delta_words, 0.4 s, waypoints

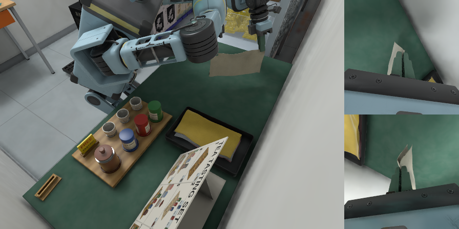R 166 535 761, 18 94 -29, -11 31 95, 2. L 375 537 787, 28 92 -27, 10 -30 -95, 2. Base. Camera 729, -3 78 62, 100 4 0

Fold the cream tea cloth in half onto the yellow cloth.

R near 1 tipaway 0 close 2 L right 1 up 1 near 2 tipaway 0 close 2 B500500500
